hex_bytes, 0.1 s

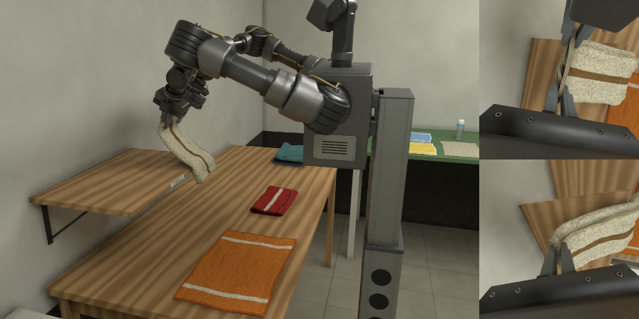R -239 321 1500, -52 85 -8, 83 48 -28, 9. L -268 320 1413, -36 85 38, 83 48 -28, 7. Base. Camera 765, -1 31 95, 100 2 0

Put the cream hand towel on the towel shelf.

81E7CD876800800800F2E7EB7CF878800800800F55800800800
